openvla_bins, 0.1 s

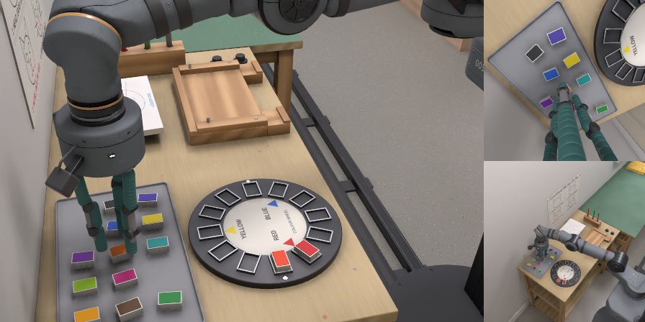R -170 105 772, -1 82 58, 91 -23 34, 32. Camera 1321, 0 -81 -59

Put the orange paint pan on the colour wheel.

128 128 128 128 128 128 65
